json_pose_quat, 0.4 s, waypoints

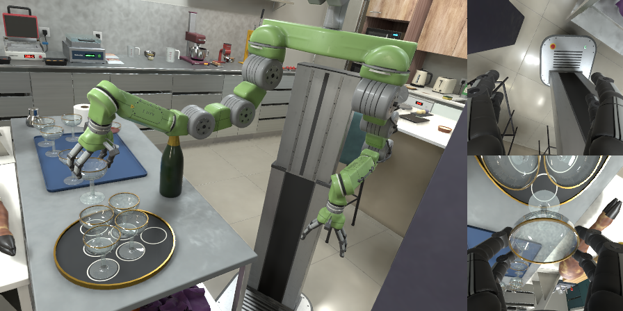R 588 -496 243, -2 -34 -94, 100 -5 0, 84, tips 19 -52 147, 18 48 147, -18 45 147, -18 -49 147. L 133 187 5, 0 0 -100, 0 -100 0, 126, tips 18 74 147, 18 -74 147, -18 -74 147, -18 74 147. Base. Camera 1168 265 744, -82 -40 -42, -49 86 14
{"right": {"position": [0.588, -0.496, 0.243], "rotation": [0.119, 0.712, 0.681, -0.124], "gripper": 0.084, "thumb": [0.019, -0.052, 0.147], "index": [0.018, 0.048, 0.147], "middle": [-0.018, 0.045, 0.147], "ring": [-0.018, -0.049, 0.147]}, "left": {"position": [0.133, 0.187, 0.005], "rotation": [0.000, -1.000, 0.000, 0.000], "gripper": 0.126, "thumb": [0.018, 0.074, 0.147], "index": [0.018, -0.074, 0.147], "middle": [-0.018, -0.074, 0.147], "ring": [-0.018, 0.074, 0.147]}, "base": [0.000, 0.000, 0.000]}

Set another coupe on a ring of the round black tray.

{"right": {"position": [0.589, -0.496, 0.154], "gripper": 0.069, "thumb": [0.019, -0.042, 0.147], "index": [0.018, 0.029, 0.146], "middle": [-0.018, 0.030, 0.146], "ring": [-0.018, -0.030, 0.146]}, "left": {"position": [0.133, 0.186, 0.005]}}
